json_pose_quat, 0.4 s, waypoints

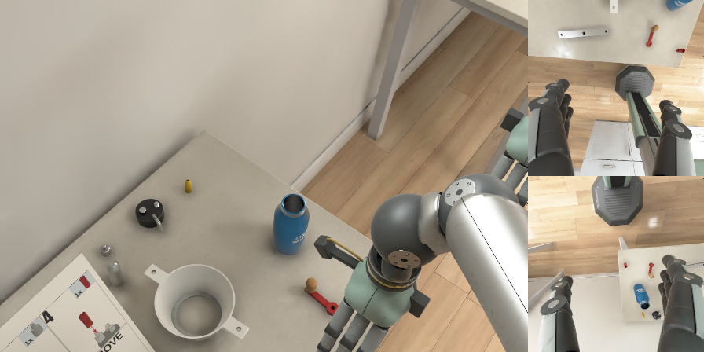R 333 -48 365, 0 0 -100, 0 100 0, 126, tips 0 -75 145, 23 74 147, 0 74 147, -23 74 147. L 385 292 363, 0 0 -100, 0 -100 0, 126, tips 0 76 145, 23 -74 147, 0 -74 147, -23 -74 147. Base. Camera 312 660 1139, 34 -48 -80, -78 -62 4
{"right": {"position": [0.333, -0.048, 0.365], "rotation": [0.001, 0.000, -1.000, -0.001], "gripper": 0.126, "thumb": [0.000, -0.075, 0.145], "index": [0.023, 0.074, 0.147], "middle": [0.000, 0.074, 0.147], "ring": [-0.023, 0.074, 0.147]}, "left": {"position": [0.385, 0.292, 0.363], "rotation": [0.001, -1.000, 0.000, 0.001], "gripper": 0.126, "thumb": [0.000, 0.076, 0.145], "index": [0.023, -0.074, 0.147], "middle": [0.000, -0.074, 0.147], "ring": [-0.023, -0.074, 0.147]}, "base": [0.000, 0.000, 0.000]}

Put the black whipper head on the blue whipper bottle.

{"right": {"position": [0.334, -0.045, 0.364], "rotation": [0.001, -0.001, -1.000, 0.000]}, "left": {"position": [0.385, 0.294, 0.363], "rotation": [0.000, -1.000, 0.000, 0.001]}, "base": [0.016, 0.065, -0.132]}
